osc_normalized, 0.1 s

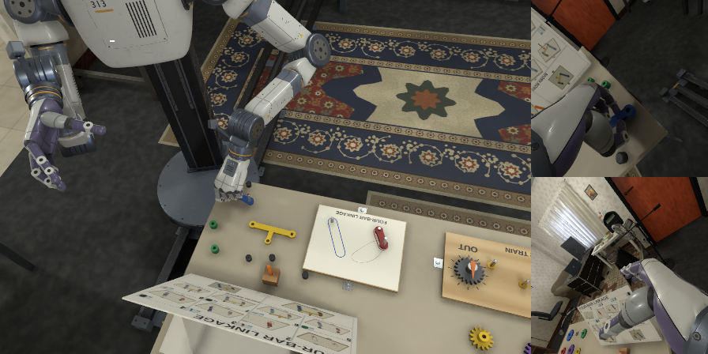R 553 -35 431, 55 81 -21, 82 -57 -7, 96, tips 15 -12 123, 21 106 124, 4 106 125, -13 107 122, -28 104 102. L 404 174 11, 0 0 -100, -80 60 0, 3, tips 18 -33 106, 18 -59 107, 6 -43 67, -10 -40 59, -21 -40 53. Base. Camera 1022 315 949, -58 -3 -82, 9 99 -10

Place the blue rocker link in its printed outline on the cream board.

[0.000, 0.000, 0.000, 0.000, 0.000, 0.000, -1.00, 0.000, 0.000, 0.000, 0.000, 0.000, 0.000, 0.000, 0.000, 0.000, 0.000, 0.000, 0.000, 0.000, 0.000, 0.000, 0.057, 0.101, 0.039, 0.002, 0.001, -0.098, 1.00, 0.000, 0.000, 0.000, 0.000, 0.000, 0.000, 0.000, 0.000, 0.000, 0.000, 0.000, 0.000, 0.000, 0.000, 0.000, 0.000, 0.000, 0.000]
